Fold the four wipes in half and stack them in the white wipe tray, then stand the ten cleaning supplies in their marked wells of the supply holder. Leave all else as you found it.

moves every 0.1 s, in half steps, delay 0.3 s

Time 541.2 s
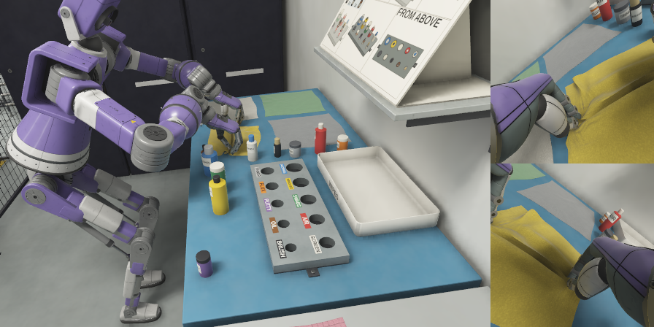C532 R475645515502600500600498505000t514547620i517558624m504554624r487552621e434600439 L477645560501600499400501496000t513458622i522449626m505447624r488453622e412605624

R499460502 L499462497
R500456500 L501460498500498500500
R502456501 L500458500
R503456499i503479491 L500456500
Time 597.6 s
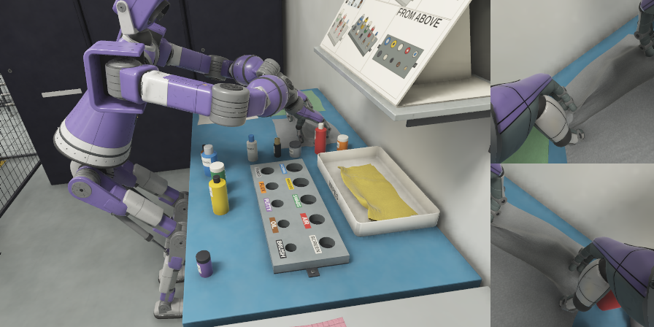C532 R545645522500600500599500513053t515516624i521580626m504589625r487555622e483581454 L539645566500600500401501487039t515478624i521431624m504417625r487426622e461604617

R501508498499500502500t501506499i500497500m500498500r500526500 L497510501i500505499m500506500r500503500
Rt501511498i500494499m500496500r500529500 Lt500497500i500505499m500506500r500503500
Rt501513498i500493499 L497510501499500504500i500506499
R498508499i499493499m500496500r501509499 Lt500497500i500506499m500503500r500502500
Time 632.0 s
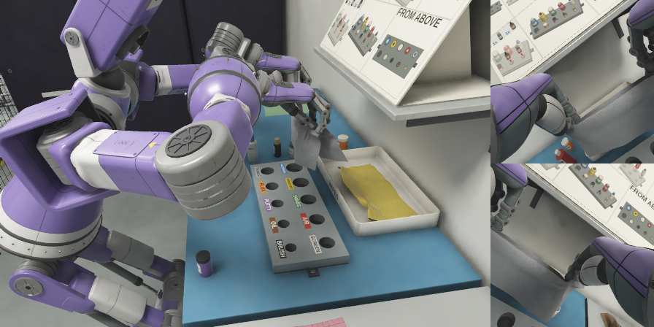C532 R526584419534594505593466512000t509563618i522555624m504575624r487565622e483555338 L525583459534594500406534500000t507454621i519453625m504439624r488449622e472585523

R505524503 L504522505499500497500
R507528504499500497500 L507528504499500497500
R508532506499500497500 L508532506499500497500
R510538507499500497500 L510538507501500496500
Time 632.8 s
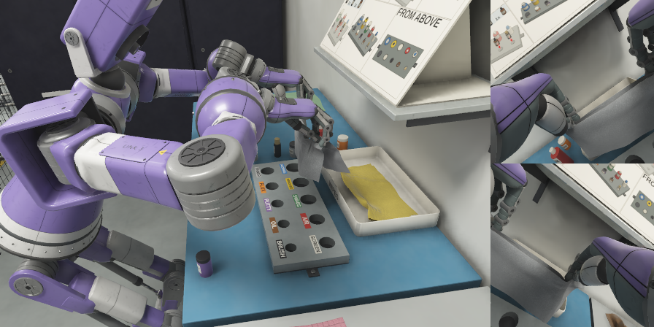C532 R529594421536593505592463512000t509563618i522555624m504575624r487565622e485560339 L528593461537593500407537500000t507454621i519453625m504439624r488449622e468591526

R528528504 L530526505499500497500
R533518505501500498500 L533518505
R538512504501500498500 L538512504e504498498
R543510504 L543510504499500497500e506496494
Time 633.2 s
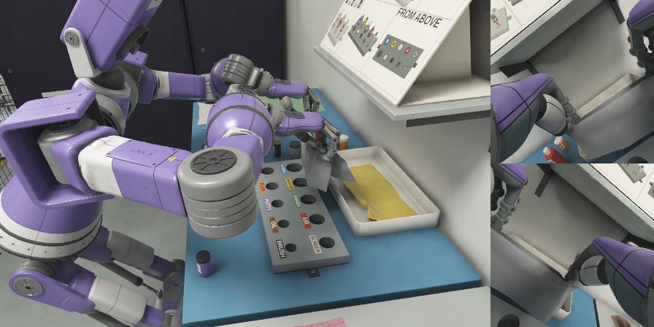C532 R534602422538592505591462513000t509563618i522555624m504575624r487565622e486565341 L533600462538592500408538500000t507454621i519453625m504439624r488449622e465596527

R548508503501500498500 L547508505e508498491
R552506505 L552506505e511498488
R554506505499500497500 L554506505
R554506505 L554506505
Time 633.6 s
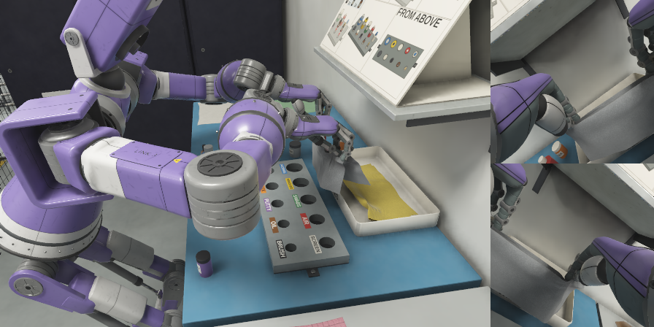C532 R542605424539592505591461512000t509563618i522555624m504575624r487565622e487567342 L541603463540592500408540500000t507454621i519453625m504439624r488449622e466596526

R554508505 L553508506501500498500
R552508505501500498500 L552508505
R549510506 L549510506499500497500
R548512503 L549514506
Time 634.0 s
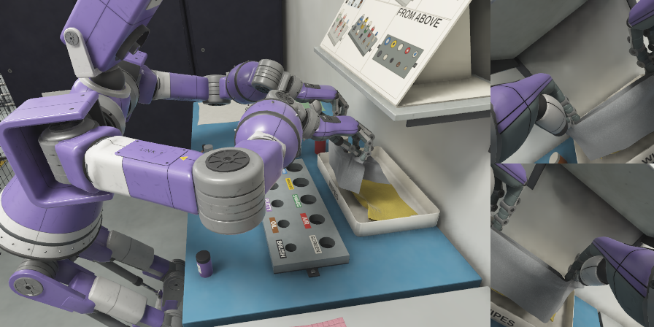C532 R554606425540592505591460512000t509563618i522555624m504575624r487565622e489568346 L553605464540592500408540500000t507454621i519453625m504439624r488449622e468596523

R545516504501500498500 L547516505499500497500
R545520504 L544518505
R547520505501500496500e511506524 L544520505e511496483
R545520504 L544520505499500497500e515494481
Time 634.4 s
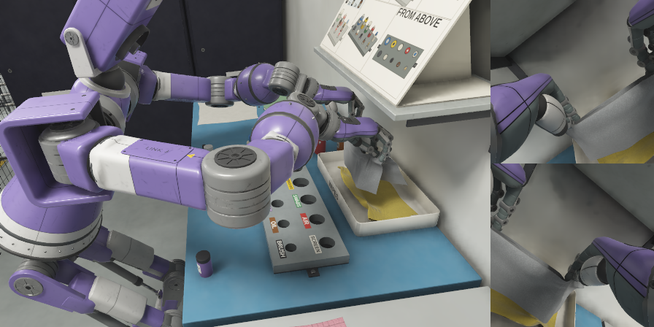C532 R563608426540591505591460512000t509563618i522555624m504575624r487565622e491570350 L562607466540591500409540500000t507454621i519453625m504439624r488449622e471596519

R544518505 L545518504
R545520504 L545518504
R550518504 L549518506
R549516506 L549516506
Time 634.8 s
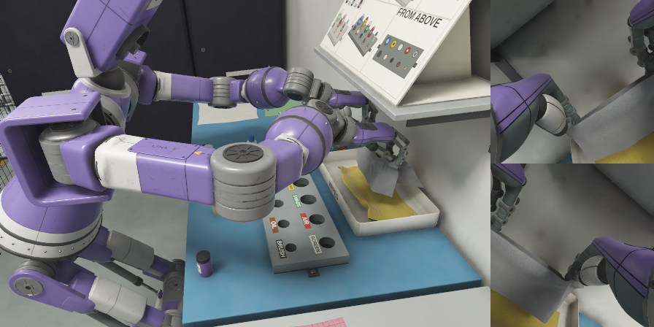C532 R574613427542591505590458512000t509563618i522555624m504575624r487565622e494572355 L573611467542591500409542500000t507454621i519453625m504439624r488449622e474595515

R538514504 L538514504
R522516500 L522514503
R507518500 L507518500
R499520502500500500500 L498522499502500501500
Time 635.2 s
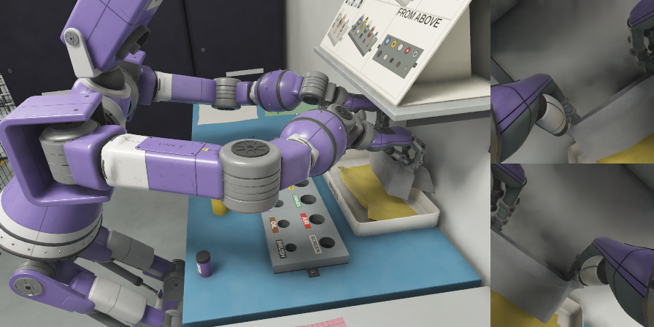C532 R585616428542591505590458512000t509563618i522555624m504575624r487565622e496574362 L584615468542591499409542500000t507454621i519453625m504439624r488449622e477594509

R494518501501500503500 L494520501
R493516500 L493516500
R494512498 L493512500
R496508499 L496508499499500502500
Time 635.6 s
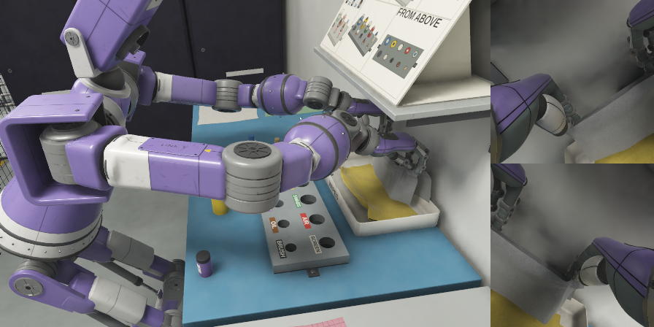C532 R586620428541591506590458512000t509563618i522555624m504575624r487565622e496576364 L585619468541591500409541500000t507454621i519453625m504439624r488449622e478595506

hold
R498502499
hold
hold
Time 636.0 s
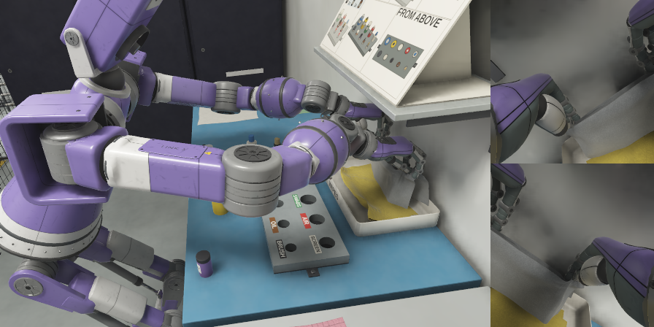C532 R585623428541591506590459512000t509563618i522555624m504575624r487565622e496577364 L584621468541591500409541500000t507454621i519453625m504439624r488449622e477597507

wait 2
R497500501499500502500 L496502499
R493500500 L491502499
R484500499 L486504500502498501500
R478502497499502502500 L478504500501498503500
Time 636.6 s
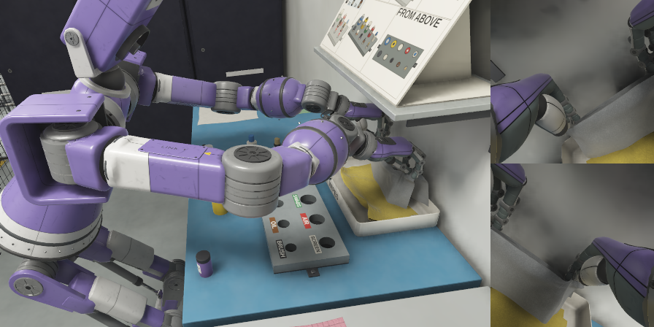C532 R585623428541591506590459512000t509563618i522555624m504575624r487565622e496577364 L584621468541591500409541500000t507454621i519453625m504439624r488449622e477597507

R472506496499502504500 L472506498501500503500e490504519
R468508498499500504500 L468508498501500503500
R469510496499500504500 L469512496499500504500
R469514496499500504500 L469514496499500504500
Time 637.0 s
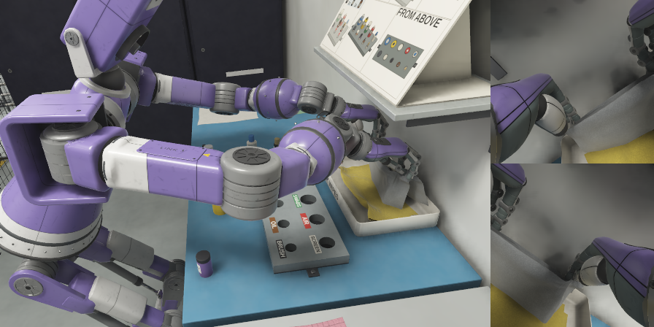C532 R581623428539592505591460512000t509563618i522555624m504575624r487565622e495577362 L580622468540592500408540500000t507454621i519453625m504439624r488449622e476598508

R471516497499500504500 L471514497499500504500
R471516497499500504500 L471516497501500506500
R473516497499500504500 L473518497501500506500
R476520496498500506500 L476522496499500504500
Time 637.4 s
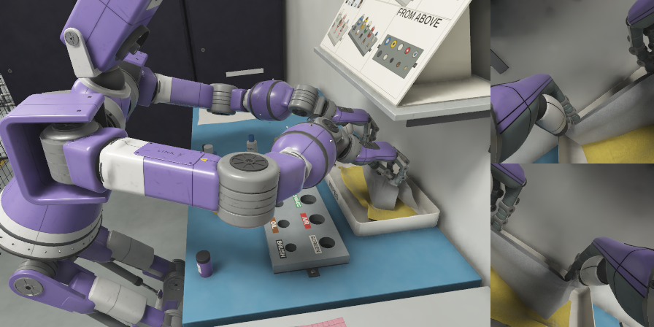C532 R575625427537593505592463512000t509563618i522555624m504575624r487565622e494577358 L574624467538593500407538500000t507454621i519453625m504439624r488449622e473600512

R479522498 L479522498499500504500
R483520501499500504500 L484518499499500504500
R488514499 L488516499
R494508498 L493510500
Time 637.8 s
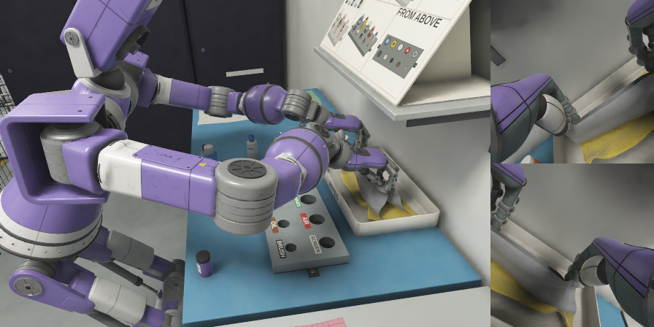C532 R569629426534594504593466512000t509563618i522555624m504575624r487565622e493579356 L568628466535594500406535500000t507454621i519453625m504439624r488449622e471603514

hold
hold
R500500500
hold
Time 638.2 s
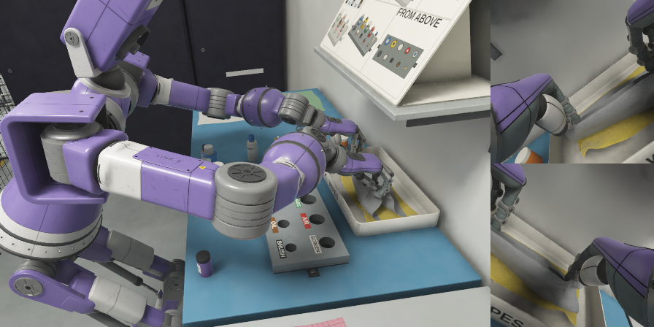C532 R566632426532595504594468512000t509563618i522555624m504575624r487565622e493580355 L565631466533594500406533500000t507454621i519453625m504439624r488449622e469604515

hold
R502496501 L503498499
R503492499 L503494499
R506486502 L507486500
R507482500 L509480501
R509474501 L509474501e512478501
R509468501 L509470501501500503500e512476501
R509462501 L509462501
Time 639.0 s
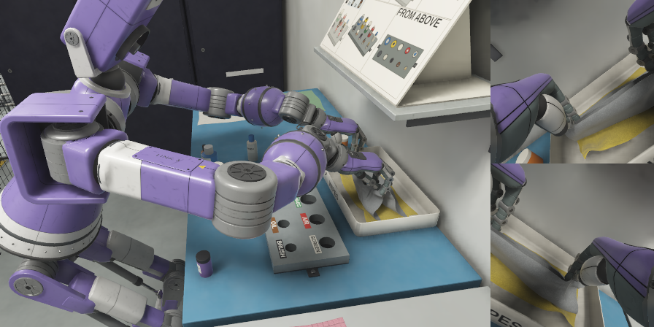C532 R567631426532595504594468512000t509563618i522555624m504575624r487565622e493579355 L566630466533594500406533500000t507454621i519453625m504439624r488449622e470604515

R507460500501500503500 L506460499
R503458499 L503456502501500503500
R500458500 L500458500
R491458499499498502500 L491460499499500504500
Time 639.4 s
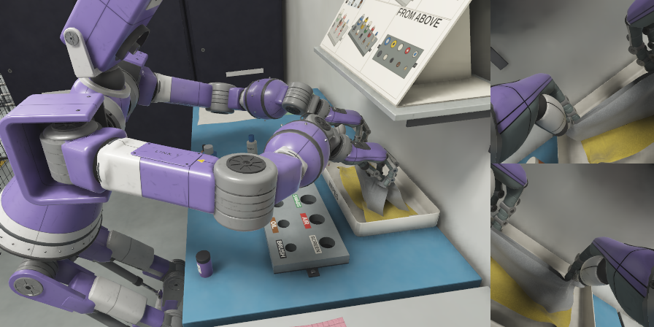C532 R568625426532595504594468512000t509563618i522555624m504575624r487565622e493576356 L568625466532595500405532500000t507454621i519453625m504439624r488449622e472599514

R482458498499500504500 L482458498499500504500
R469460499500500507500 L471458497501500506500
R462462496500500507500 L462464496500500507500
R457470496498500506500 L459472497500500507500e496484517
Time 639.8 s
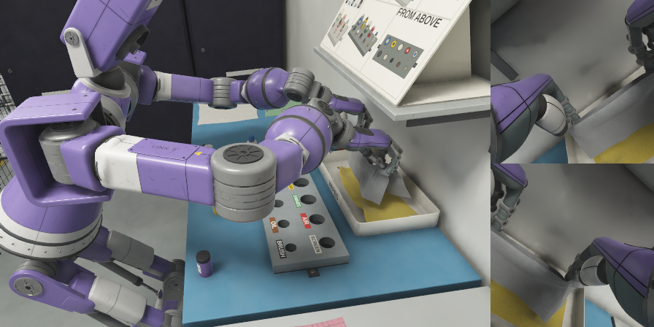C532 R568616426530595504594469513000t509563618i522555624m504575624r487565622e493571355 L568615466530595500405530500000t507454621i519453625m504439624r488449622e474595514

R456480495498500506500 L457482496500500507500e493488517
R457490496500500507500 L457492496500500507500e493496514
R457498496499500509500 L456498495500500507500e491500513
R455504496497500508500 L455502496500500507500
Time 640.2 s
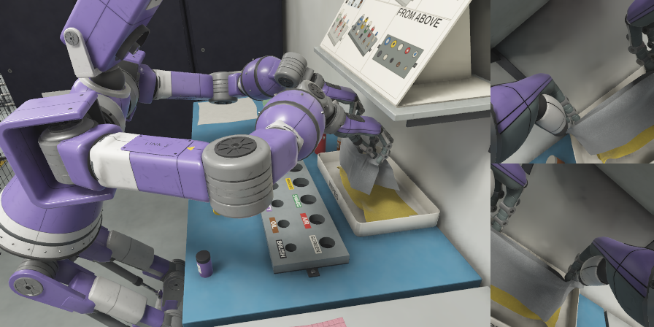C532 R562608426527596504595473513000t509563618i522555624m504575624r487565622e492566352 L561608465526597500403526500000t507454621i519453625m504439624r488449622e474592517

R453502495498500506500 L453504495500500507500
R451504494500500507500 L453506495500500507500
R451504494499500509500e493490488 L453506495500500507500
R455508496499500509500 L456508495499500509500
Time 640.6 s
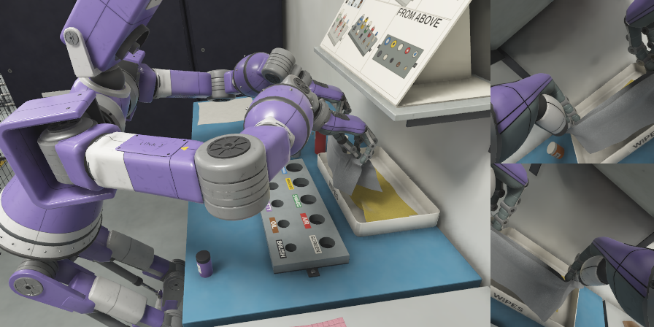C532 R551607424521598503597479513000t509563618i522555624m504575624r487565622e491565348 L550606464521598500402521500000t507454621i519453625m504439624r488449622e472591520

R461510498498500506500 L460510495501500510500
R466510497498500506500 L466512497500500507500e493498507
R472514496500500507500 L472516496501500506500
R478516497500500507500 L478516497501500506500
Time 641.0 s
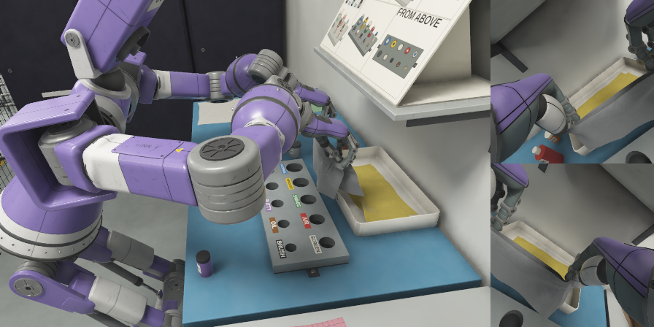C532 R540608423516599502598484513000t509563618i522555624m504575624r487565622e489564345 L540608463516599500401516500000t507454621i519453625m504439624r488449622e470593522

R484514499 L484514499499500504500
R488510499 L488510499499500504500
R493506500499500502500 L493504500
hold
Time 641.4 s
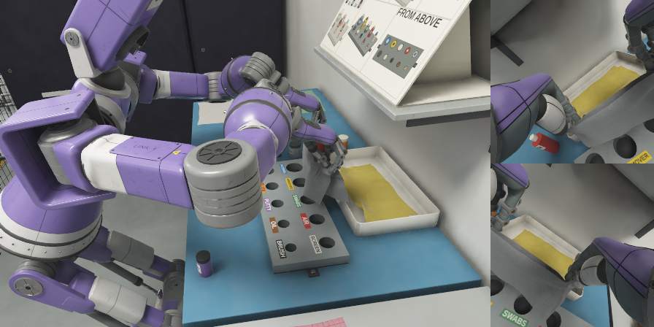C532 R534611423512599502598488513000t509563618i522555624m504575624r487565622e488564344 L534610462512599501401512500000t507454621i519453625m504439624r488449622e469594524

hold
hold
hold
hold
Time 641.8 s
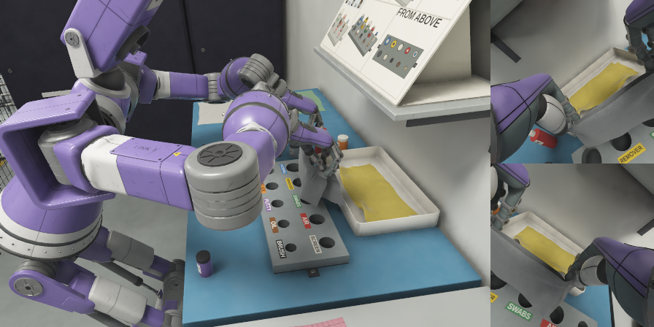C532 R532612422511599501599489513000t509563618i522555624m504575624r487565622e488565344 L532612462510600500400510500000t507454621i519453625m504439624r488449622e468594524

hold
hold
hold
hold
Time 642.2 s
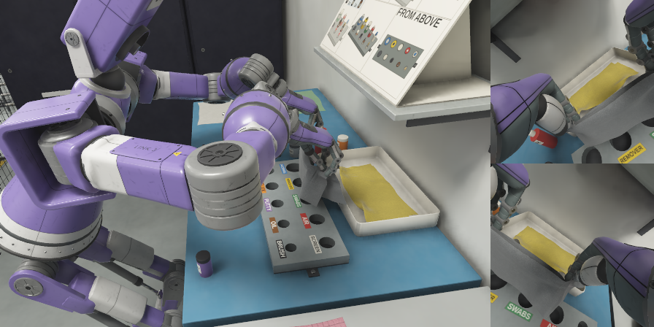C532 R532612423511599501599489513000t509563618i522555624m504575624r487565622e488565344 L532612462510600500400510500000t507454621i519453625m504439624r488449622e468594524

hold
R497500501 L498502499
R496500499 L496502499
R491502499 L491504499
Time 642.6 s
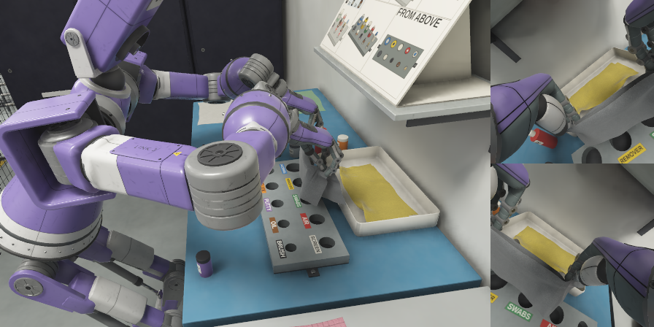C532 R532612423511599501599489513000t509563618i522555624m504575624r487565622e488565344 L532612462510600500400510500000t507454621i519453625m504439624r488449622e468594524

R489504498501500503500 L488504499
R487506498 L486506500499500502500
R487508498 L486508500
R489512498499500502500 L490514501
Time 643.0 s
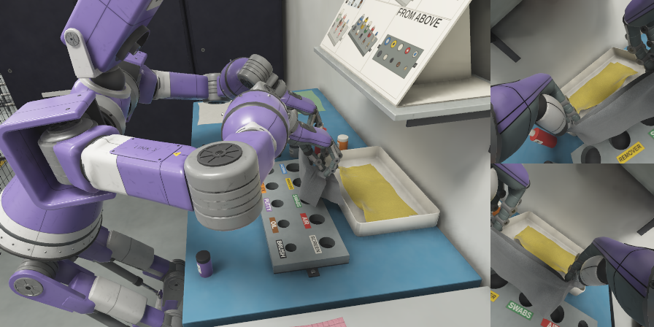C532 R531612423511599501599489513000t509563618i522555624m504575624r487565622e488565344 L531612462510600500400510500000t507454621i519453625m504439624r488449622e468595524

R496518499 L496518499
R503526499 L503526499
R509532501 L509532501
R513530502 L513530502
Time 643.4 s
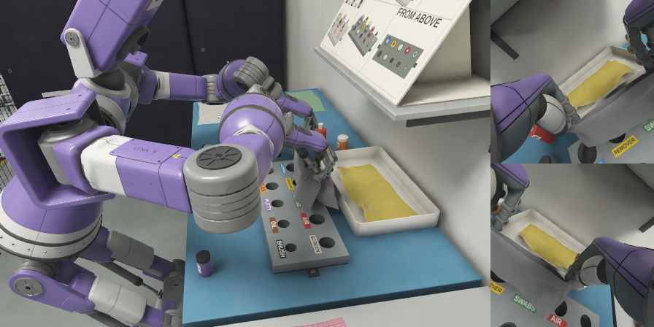C532 R529614422509600501599491513000t509563618i522555624m504575624r487565622e488565343 L528614462509600500400509500000t507454621i519453625m504439624r488449622e467596525

R518522502 L517524504
R522518503 L522518503
R528516502 L529514503
R534512503 L534512503
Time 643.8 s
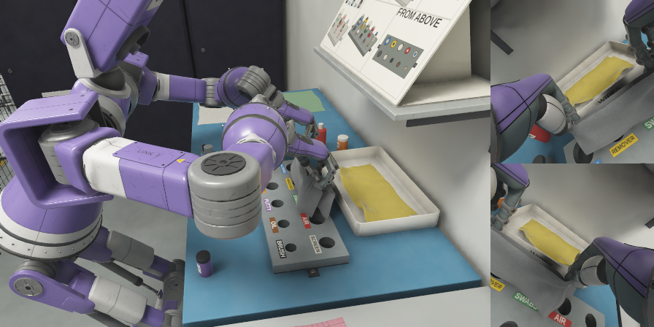C532 R530620422509600501599491513000t509563618i522555624m504575624r487565622e488569344 L530620462509600500400509500000t507454621i519453625m504439624r488449622e465599525

R537512503 L535510502
R534512503 L534510503
R532512502 L534512503e508494491
R531510504 L533512505
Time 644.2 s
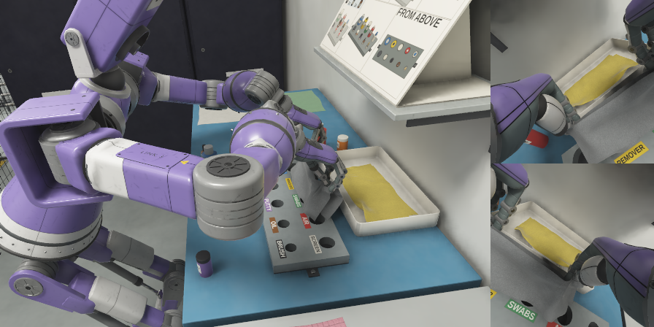C532 R536623423509600501599491513000t509563618i522555624m504575624r487565622e489570345 L536623463509600500400509500000t507454621i519453625m504439624r488449622e466600523

R531510504 L531512504
R532512502 L531512504
R532512502 L531510504
R532512502 L532510502
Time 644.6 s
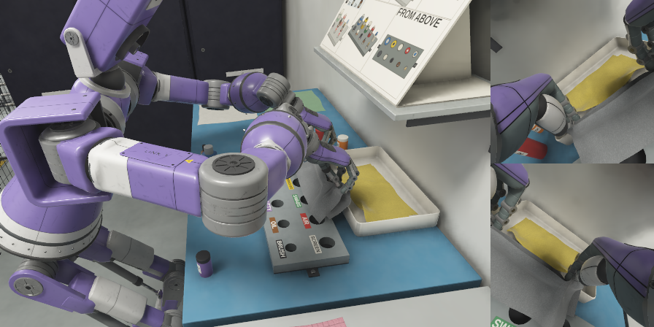C532 R543626424508600501599491513000t509563618i522555624m504575624r487565622e490571348 L543626464509600500400509500000t507454621i519453625m504439624r488449622e468599521

R533512505 L532510502
R531510504 L531512504
R532510502 L533512505
R531510504 L533510505
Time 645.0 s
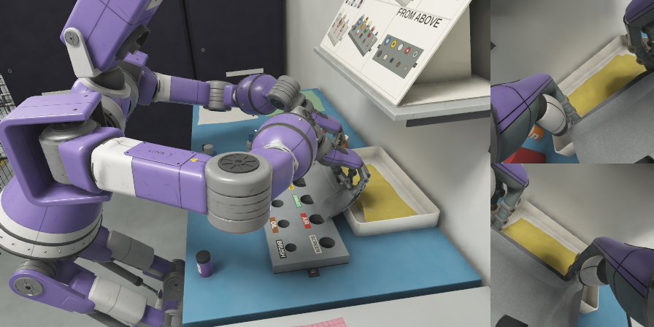C532 R549628424508600501599492513000t509563618i522555624m504575624r487565622e492573351 L549628464509600500400509500000t507454621i519453625m504439624r488449622e470599518

R531510504 L531510504
R531510504 L529510503
R529510503 L529510503
R528510502 L528510502
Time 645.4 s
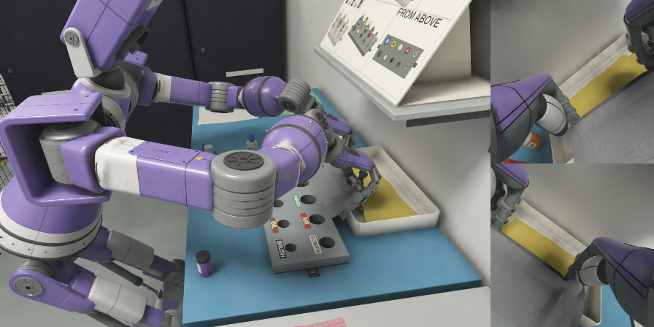C532 R557631425508600501599491513000t509563618i522555624m504575624r487565622e493574355 L557630465509600500400509500000t507454621i519453625m504439624r488449622e472599515

R525508502 L524508504
R521506502 L521506502
R518506502 L518506502
R513506502 L515504503
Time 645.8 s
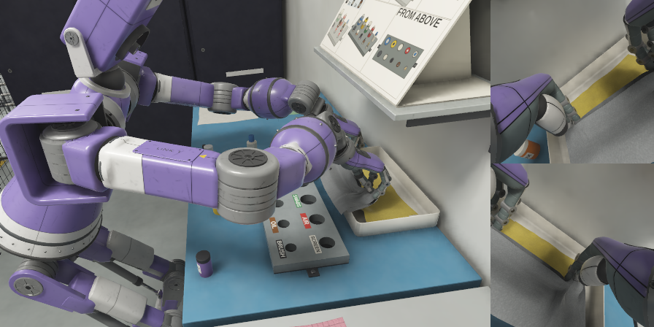C532 R563632426508600501599492513000t509563618i522555624m504575624r487565622e494576358 L562632466509600500400509500000t507454621i519453625m504439624r488449622e474599511

R512504501 L512504501
R507502500 L507502500
R504502501 L504502501
hold
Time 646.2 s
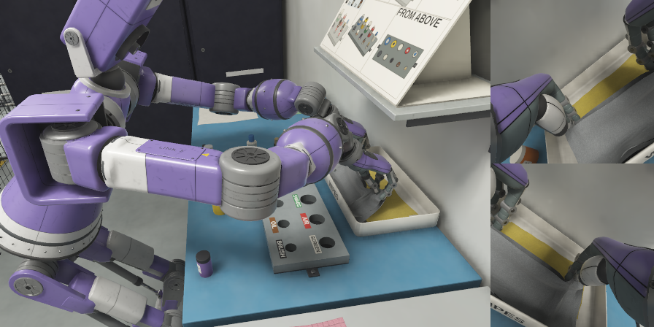C532 R567634426509600501599491513000t509563618i522555624m504575624r487565622e495576361 L566634466509600500400509500000t507454621i519453625m504439624r488449622e476598509

hold
hold
R502500501 L502502501
R506502502 L506502502
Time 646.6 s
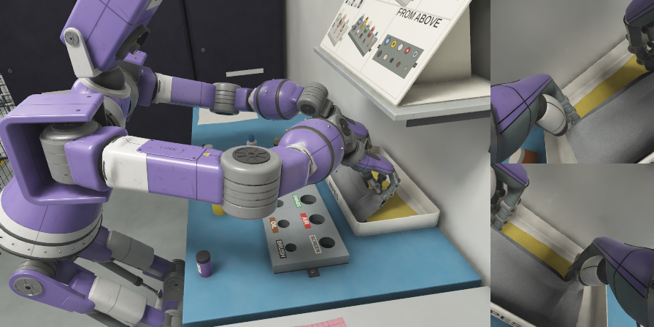C532 R568635426509600501599491513000t509563618i522555624m504575624r487565622e495577362 L568634466509600500400509500000t507454621i519453625m504439624r488449622e476598508

R513506502 L512506501
R519508500499500497500 L518508502501498498500
R522510500 L522510503
R523510501501500496500 L523508501502500497500
R525510502 L524508504501500496500
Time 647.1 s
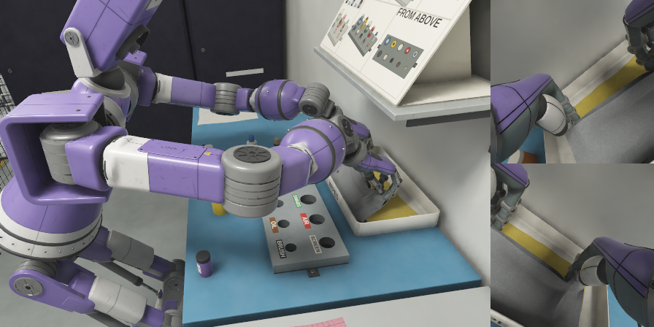C532 R570635427509600501599491513000t509563618i522555624m504575624r487565622e496577363 L570635467509600500400509500000t507454621i519453625m504439624r488449622e477598507

R525510502501500496500 L524510504
R524512504501500496500 L524510504501500496500
R522512503501500496500 L523510501501500496500
R523510501501500496500 L522510503501500496500
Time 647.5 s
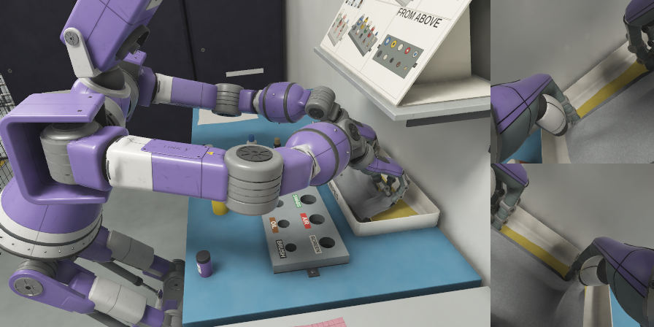C532 R576637427511599501598489513000t509563618i522555624m504575624r487565622e496579367 L575637467511599500401511499000t507454621i519453625m504439624r488449622e478597503

R521508502501500496500 L522508503501500496500
R515506503 L516506501
R509504501 L509504501499500497500
R504502501501500498500
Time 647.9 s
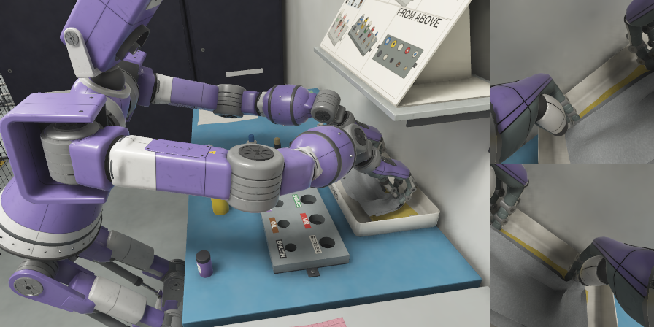C532 R581640428514599502598486513000t509563618i522555624m504575624r487565622e497581371 L580639468514599501401514500000t507454621i519453625m504439624r488449622e480597499

hold
L500502500
hold
hold
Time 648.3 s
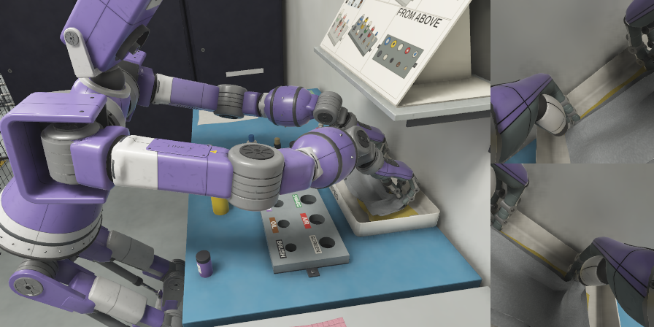C532 R582641428515599502598485513000t509563618i522555624m504575624r487565622e497581373 L582640468516599500401516500000t507454621i519453625m504439624r488449622e481596497

Rt508511494m500495499 Li500513494
R498500499t507500500i499496498r500501500 L498500499t509496498i501505497m500498500r499495500
Rt505479505i500507500m500496500r500504500 L497500501t508511502i502487502m500494501r499485501
R498500499t506462507i499515502m500496501r500506500 L497500501t507523504i501478502m500491502r500482500
R497500501t507462506i499518502 Lt507526505i500478502r501488500
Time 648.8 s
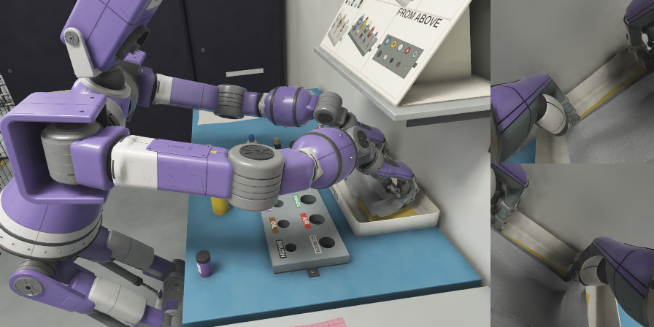C532 R582640428515599502598484513000t509563618i522555624m504575624r487565622e497582373 L582640468516599500401516500000t507453621i520453624m504439624r488449622e481597497

R497500501t508465503i499517502r500503500 L498500499t504519503i499483500r501491499e501494506
R497500501t502487500i500505500 L496500499t501507500i500493499
R497500501t499497500 Lt500501500
Rt498503500i500498500
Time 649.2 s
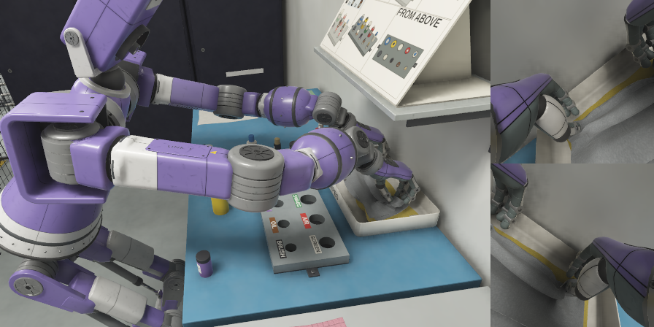C532 R582641428516599502598484513012t513540623i521563625m504572625r487569622e497582372 L581640468516599501401516500016t514467623i521439626m504432625r487435622e480597498

Rt499506500m500499500r500496500
Rt500510498i500497499m500497499
Rt501514497i500494499m500496499r500496500
Rt501509498i500496499r500497500
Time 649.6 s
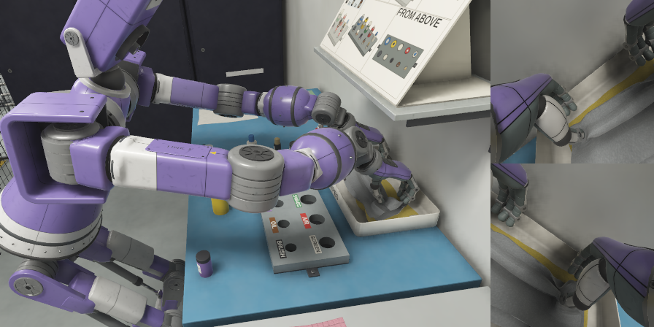C532 R581641428516599502598484513036t515521624i521572625m504571625r487571622e497582372 L581640468516599501401516500034t515478624i521429625m504429626r488428622e480596499

Rt499493502i500502501m500502501r500504500
R500498500 L500496500
R498494499t499490502 L500492500
R498488499499500497500 L500488500498500499500
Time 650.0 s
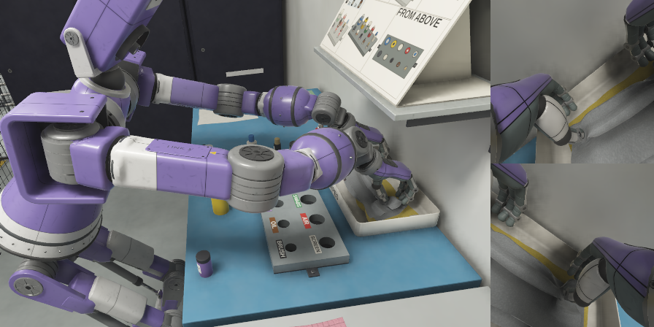C532 R581641428516599502598484513019t516533622i521567624m504568624r487567622e497581372 L581640468516599500401516500034t515478624i521429625m504429626r488428622e480596499

R498484499 L498484499499500497500
R498482499499500497500 L498480499499500497500
R498482499499500497500 L498480499499500497500
R497482498499500497500 L496480499499500497500
